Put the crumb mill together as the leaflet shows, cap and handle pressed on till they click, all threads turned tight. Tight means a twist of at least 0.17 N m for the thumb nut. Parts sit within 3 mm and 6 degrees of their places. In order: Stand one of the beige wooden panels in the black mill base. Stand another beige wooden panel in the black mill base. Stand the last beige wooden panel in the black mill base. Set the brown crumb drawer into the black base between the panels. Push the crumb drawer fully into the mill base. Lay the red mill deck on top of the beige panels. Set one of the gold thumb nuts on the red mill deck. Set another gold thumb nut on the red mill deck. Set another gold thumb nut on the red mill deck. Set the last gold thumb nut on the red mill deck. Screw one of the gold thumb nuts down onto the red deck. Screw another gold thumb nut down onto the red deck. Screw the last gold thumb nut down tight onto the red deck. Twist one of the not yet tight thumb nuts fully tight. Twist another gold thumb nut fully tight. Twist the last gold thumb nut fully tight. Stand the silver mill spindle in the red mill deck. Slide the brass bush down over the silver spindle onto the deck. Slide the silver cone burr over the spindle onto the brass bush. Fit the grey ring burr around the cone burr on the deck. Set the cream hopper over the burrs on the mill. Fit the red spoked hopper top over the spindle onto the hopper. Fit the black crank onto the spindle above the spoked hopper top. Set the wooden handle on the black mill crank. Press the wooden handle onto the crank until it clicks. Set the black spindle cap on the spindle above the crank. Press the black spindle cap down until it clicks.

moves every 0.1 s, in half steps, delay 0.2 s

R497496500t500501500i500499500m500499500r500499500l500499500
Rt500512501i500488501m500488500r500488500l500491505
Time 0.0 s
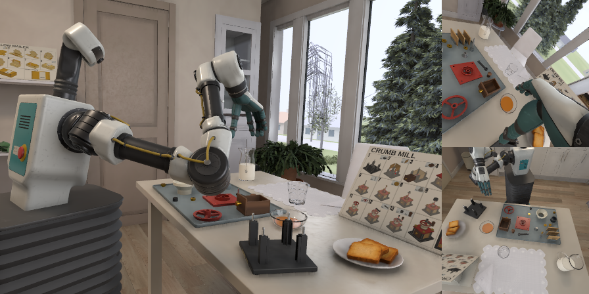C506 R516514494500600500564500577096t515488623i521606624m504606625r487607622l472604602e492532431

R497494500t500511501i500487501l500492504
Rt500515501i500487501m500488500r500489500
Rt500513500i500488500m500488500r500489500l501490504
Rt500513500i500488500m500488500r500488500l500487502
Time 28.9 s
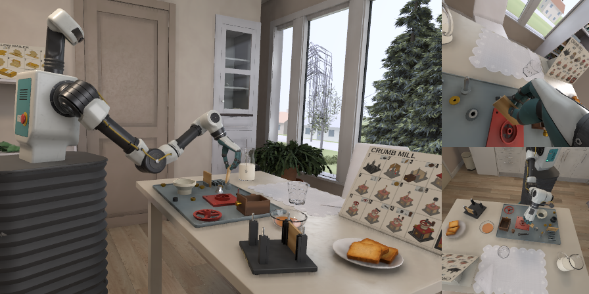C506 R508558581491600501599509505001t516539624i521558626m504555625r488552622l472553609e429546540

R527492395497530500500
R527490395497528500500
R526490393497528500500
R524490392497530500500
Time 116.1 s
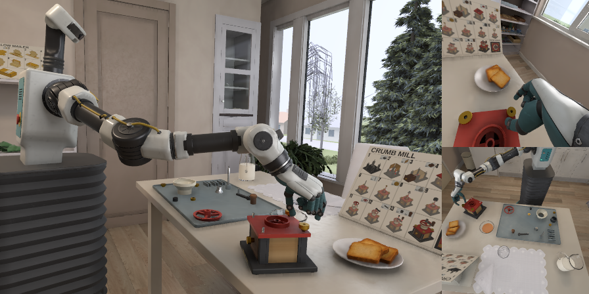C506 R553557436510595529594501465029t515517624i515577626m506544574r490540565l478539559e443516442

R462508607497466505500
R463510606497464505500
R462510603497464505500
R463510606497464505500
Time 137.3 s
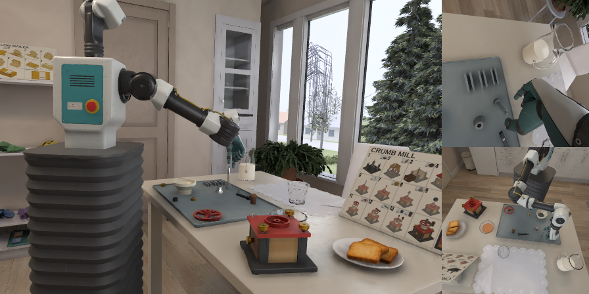C506 R508562620492588453534547581029t515516625i515578626m506544574r490540566l479539560e499516543

R451504500499462509500
R450504499500462507500
R451504497500462507500
R451504497503462507500
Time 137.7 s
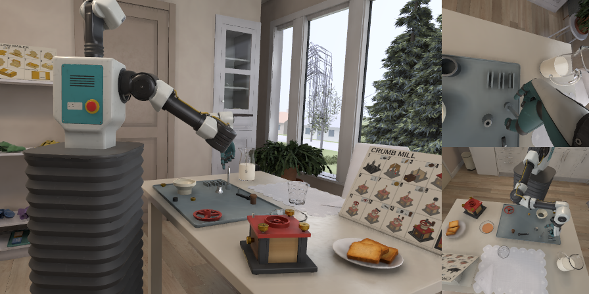C506 R498563621500586450507550586029t515516625i515578626m506544574r490540566l479539560e495522545

R452504498503464507500
R452504496504464508500
R452504496507462507500
R455504495508462506500
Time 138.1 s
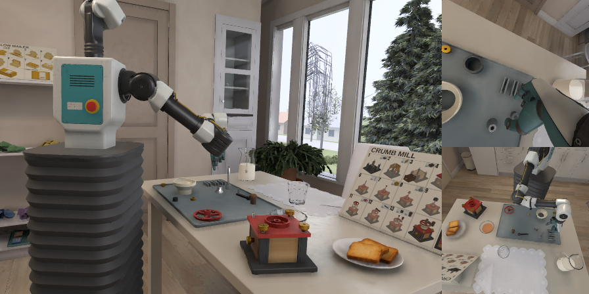C506 R489565620509587452481549585029t515516625i515578626m506544574r490540566l479539560e492527545

R455504495507464507500
R455504495508464510500
R453506494508464510500
R455504495506464509500
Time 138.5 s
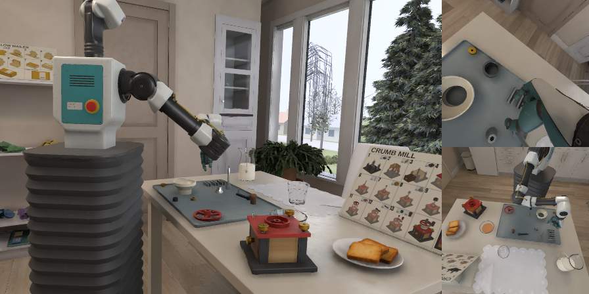C506 R480566620517590460456543579029t515516625i515578626m506544574r490540566l479539560e490529544

R455504495506464509500
R453504497506462509500
R455504495508462510500
R452504496508464510500
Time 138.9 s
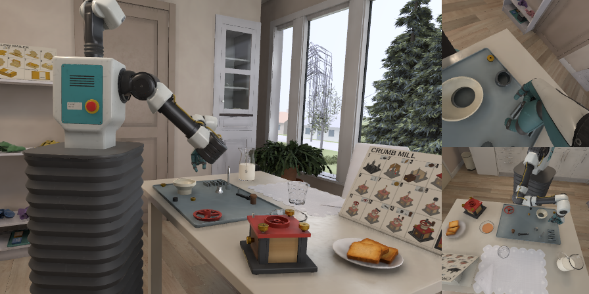C506 R470568619520593470433536565029t515516625i515578626m506544574r490540566l479539560e487533543

R451506493509464509500
R451506493511464505500
R452504491513464506500
R452504491515466506500
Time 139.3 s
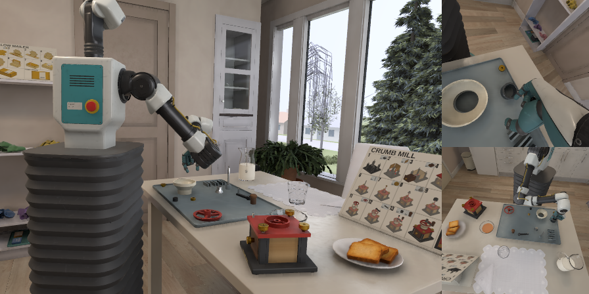C506 R461570619521596481416527546029t515516625i515578626m506544574r490540566l479539560e481538544

R454504492517466507500
R455506491517466507500
R455506491517466507500
R454506492516466509500
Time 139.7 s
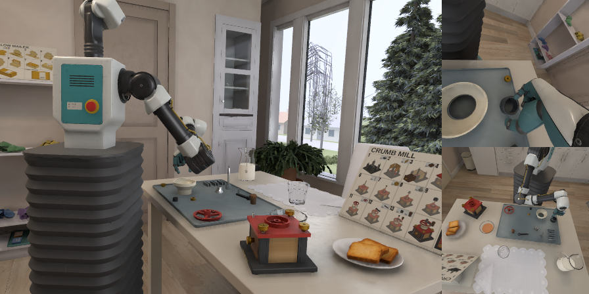C506 R451571618520598497405520526029t515516625i515578626m506544574r490540566l479539560e476543542

R456504493515466510500
R457504492516468511500
R457506492516468511500
R459506493514466512500
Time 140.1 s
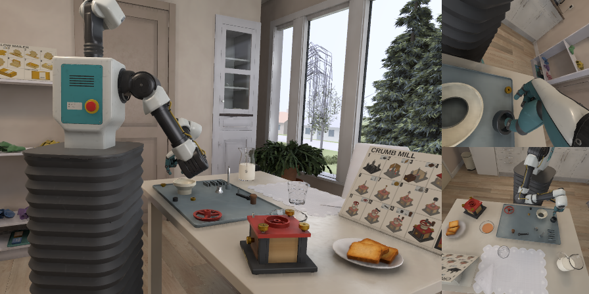C506 R442573616512598513401512503029t515516625i515578626m506544574r490540566l479539560e470547539

R459506493512466514500
R460508494511468512500
R469518495510474510500
R477526498507482507500
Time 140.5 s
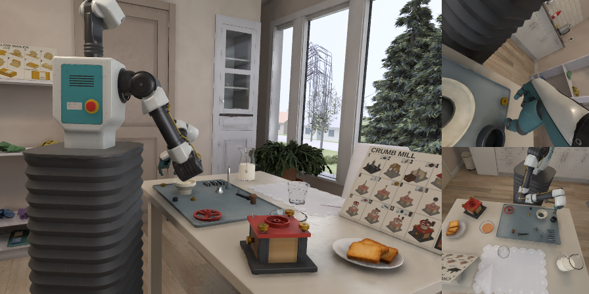C506 R433575615499597525402504479029t515516625i515578626m506544574r490540566l479539560e466550537

R488520499502490504500
R496506499
hold
hold
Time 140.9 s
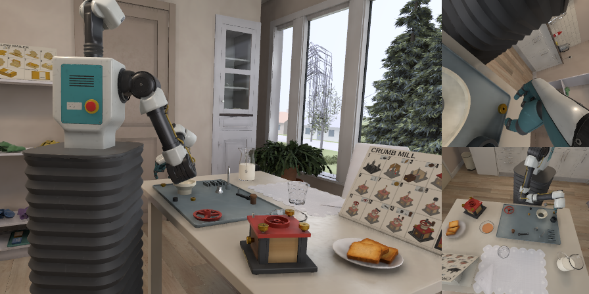C506 R427579615489595529406500466029t515516625i515578626m506544574r490540566l479539560e460553537

hold
hold
R499498502
hold
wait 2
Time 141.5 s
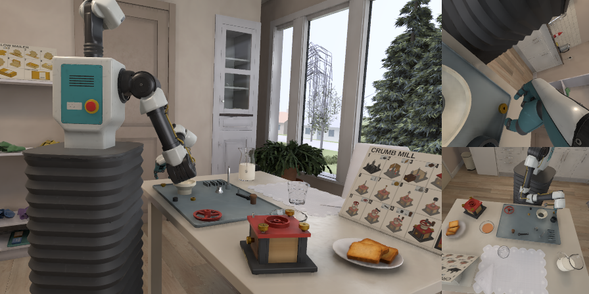C506 R428579615489595529406500466029t515516625i515578626m506544574r490540566l479539560e460553537

R497512500t500506500i500495500
R498524499
R497532498i500495500
R497532498t500505500i500494500
R498526499t500504500
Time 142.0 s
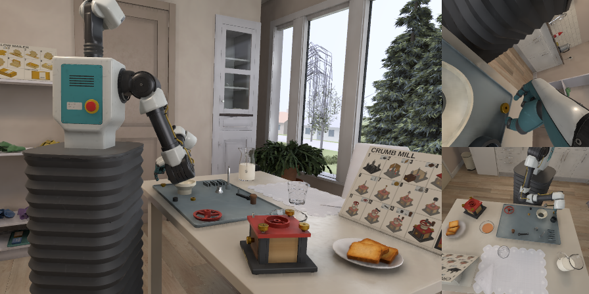C506 R428582615489595529406500466024t515520625i515574626m506544574r490540566l479539560e458553537

R498516499t500504500i500494500
Rt500505500i500494500
R497500500t500505500i500494500
Rt500505500i500494500
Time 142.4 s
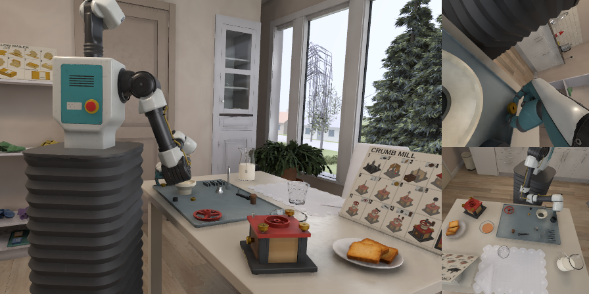C506 R427588615489595529406500466016t515525625i515569626m506544574r490540566l479539560e455555536

Rt500505500i500494500
Rt500504499i500496499
Rt500509497i501491497m500500498r500500498l500501498
R500496500t501513496i502487495m500500497r500500497l501500497
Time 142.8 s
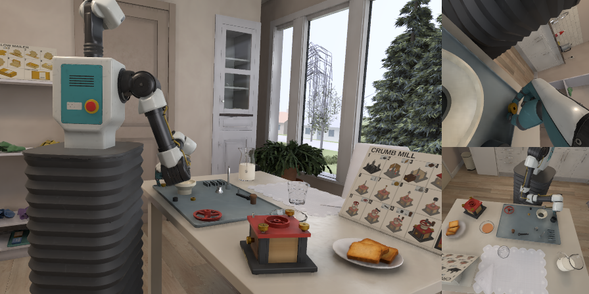C506 R427588615489595529406500466011t515528625i515564626m506544574r490540566l479539560e455555536

R500480500t500509498i501492498
R498462499t501507498i501494498m500500497r500500497l501500497
R498456499m500500497r500500497
R497460500m500500497l500500498
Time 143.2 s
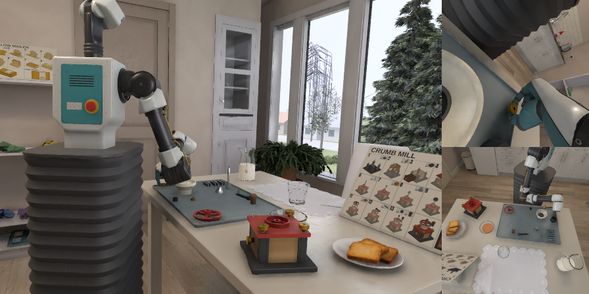C506 R428587615489595529406500466009t515529624i515562625m506544572r490540563l479539557e456555536

R497474500m500500497r500501497l500501498
hold
Rt500506499m500500497
Rr500501499l500501499
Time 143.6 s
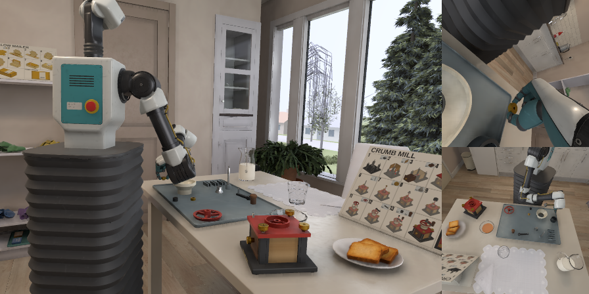C506 R428580615489595529406500466009t516529624i515563625m506544568r490540560l479539555e460553537

R498494499
R498474499
R498452499
R497444500
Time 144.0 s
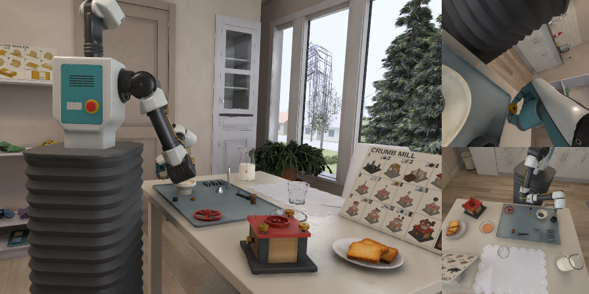C506 R428579615489595529406500466010t515528624i515563625m507544565r490541559l479541553e460553537

R497450500
R497468500t500508498r500501499
Rt500509498i501492498m500501499l500500499
Rt500511497i501490497m500501498r500501498
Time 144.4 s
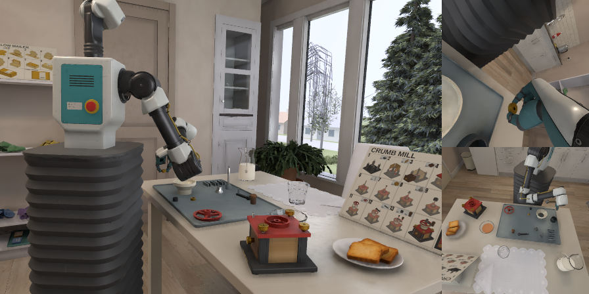C506 R427570615489595529406500466010t515528624i515563625m507544565r490541559l479541553e466550540

Rt501512497i502489497l500501498
Rt501514496i502487496
Ri503486495m500500499 B499500495
Rr499501499 B496500487
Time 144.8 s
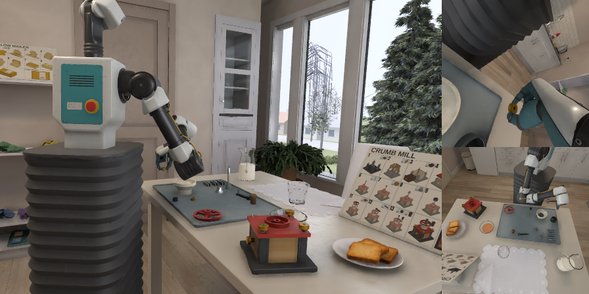C506 R427568615489595529406500466009t515529624i515563625m507545564r490542557l478541552e467549540

B493500478
B491500469
Rt500509498i500491498 B489501461
Rt500506499i499494499 B487501453
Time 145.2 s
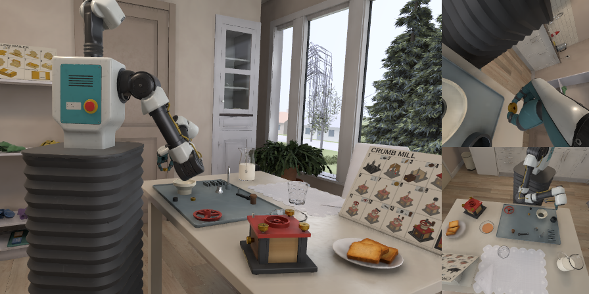C506 R431568612490595529405500469009t515529624i517562625m507545563r490543556l478542551e467549536

Rm500500501r500499501l500499501 B485501446
Ri501493498 B483501440
Rm500500502l501499501 B481502434
B479502428
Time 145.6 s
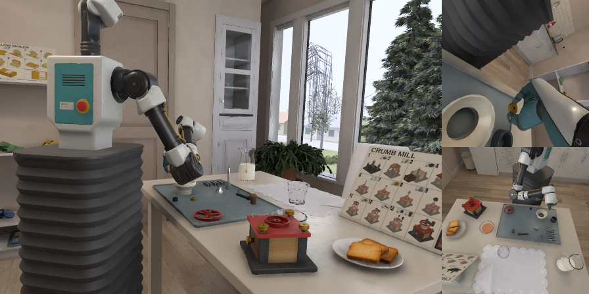C506 R441568599494595530402500482010t515529624i515563626m507545563r490543556l478542551e467549518

B478502424
B478502421
B478502420
B477502418
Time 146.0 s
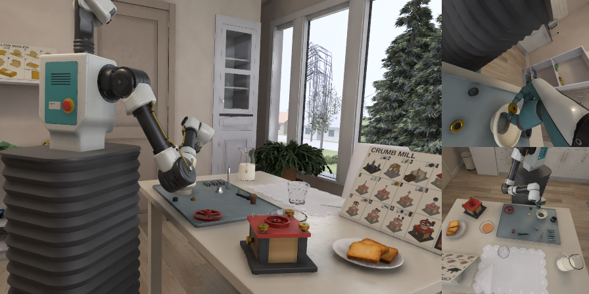C506 R454568575501595531400500504010t515529625i515563625m507545564r490542557l478541552e462549491

B477502418
B477502420
B478502422
B479502426
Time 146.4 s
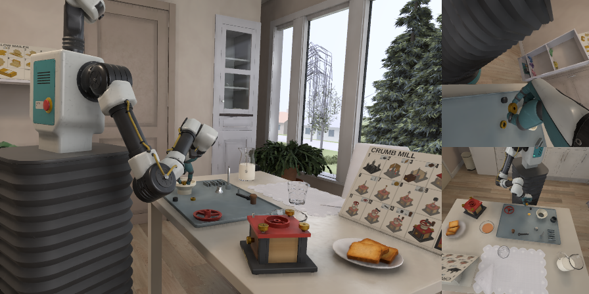C506 R462568546508595530404500528010t515529625i515563625m507545565r490542557l479541552e449549463

B480502430
B481502435
B483501441
B485501448
